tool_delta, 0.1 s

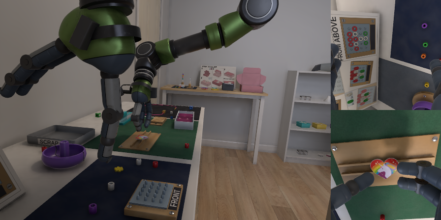R -68 197 692, 0 100 0, 18 0 98, 29, tips 0 -24 129, 12 22 130, -12 22 131. L -133 72 291, -49 87 11, 85 50 -19, 126, tips 0 75 145, 12 -74 147, -12 -74 147. Base. Camera 233, 1 19 98, 100 -4 0

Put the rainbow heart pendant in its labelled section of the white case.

R500498511501500498517t500493500i500508500m500508500 L500500500 B500500500
